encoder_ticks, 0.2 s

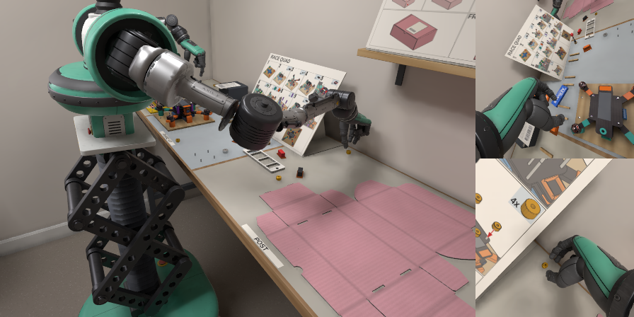R joints 58 43 -54 69 59 -44 5, 669 -279 49, 13 3 -99, 96 25 14, 24, tips 15 27 124, 24 67 125, 6 66 125, -10 40 66, -21 39 59. L joints 101 101 -94 118 112 -62 -39, 382 354 185, 0 0 -100, -63 77 0, 21, tips 15 -22 125, 15 -72 125, 6 -43 74, -10 -40 66, -22 -39 60. Torso joints 297. Base. Camera -103 -944 494, 41 78 -47, 88 -47 -1
2709,2539,1429,2835,2722,1546,2109,24,15,27,124,24,67,125,6,66,125,-10,40,66,-21,39,59,3193,3195,980,3390,3326,1339,1609,21,15,-22,125,15,-72,125,6,-43,74,-10,-40,66,-22,-39,60,297,0,0,2048

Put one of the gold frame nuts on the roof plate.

2707,2522,1427,2813,2719,1558,2102,24,15,27,124,24,66,125,6,67,125,-10,40,65,-21,39,59,3193,3195,979,3389,3326,1339,1609,21,15,-21,125,15,-72,125,6,-44,74,-10,-40,66,-21,-39,60,297,0,0,2048
